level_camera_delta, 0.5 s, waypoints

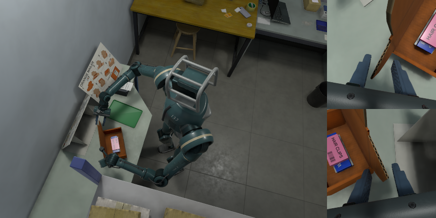R -366 1536 619, -22 76 -62, -97 -22 8, 38. L -299 1533 352, -38 91 17, 82 25 51, 38. Base. Camera 1671, 5 90 44, 100 -5 0

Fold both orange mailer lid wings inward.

R526504505500500500462 L525505507500500500462 B500500500
